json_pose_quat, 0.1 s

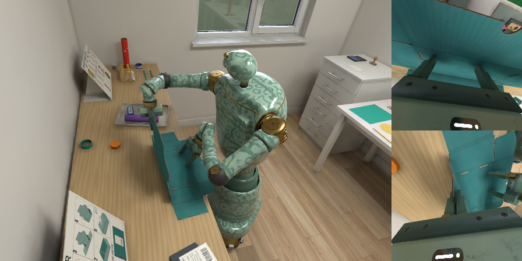R 510 -170 165, 1 20 -98, -97 25 4, 2. L 389 -33 18, 56 -8 -83, 14 99 0, 91. Base. Camera 828 816 972, -40 -68 -62, -89 46 6
{"right": {"position": [0.510, -0.170, 0.165], "rotation": [0.067, -0.609, 0.787, 0.078], "gripper": 0.002}, "left": {"position": [0.389, -0.033, 0.018], "rotation": [0.293, 0.066, 0.954, -0.020], "gripper": 0.091}, "base": [0.000, 0.000, 0.000]}

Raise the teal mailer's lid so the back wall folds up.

{"right": {"position": [0.523, -0.171, 0.162], "rotation": [0.039, -0.603, 0.788, 0.114], "gripper": 0.000}, "left": {"position": [0.389, -0.031, 0.008], "rotation": [0.282, 0.062, 0.957, -0.020]}}
